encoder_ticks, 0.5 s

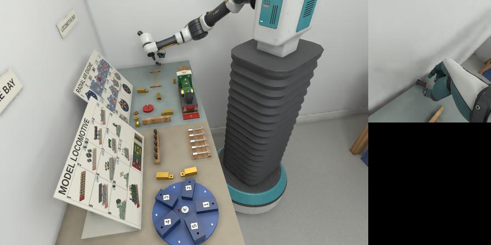R joints 10 51 56 16 -102 159, 210 -736 916, 1 -40 -92, -100 -4 0, 18, tips 15 24 124, 15 70 125, 7 43 74, -10 40 66, -21 39 60. Torso joints 449. Base. Camera 854 513 1553, -40 -62 -67, -80 60 -8
2160,2624,2682,2225,885,3861,18,15,24,124,15,70,125,7,43,74,-10,40,66,-21,39,60,449,0,0,2048

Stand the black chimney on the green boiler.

2204,2604,2579,2182,955,3830,18,15,24,124,15,69,125,6,43,74,-10,40,66,-21,39,60,449,0,0,2048
